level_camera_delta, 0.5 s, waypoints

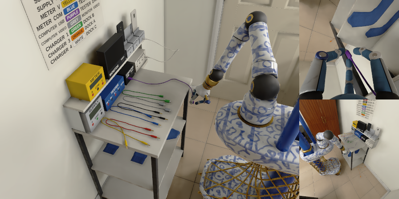R 231 1034 1110, -40 90 14, -85 -43 30, 25, tips 0 -20 146, 18 10 146, -18 11 146. Base. Camera 1749, -3 67 74, 100 4 0

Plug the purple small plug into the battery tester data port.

R502498500502508500484t500510500i493496500m506497500
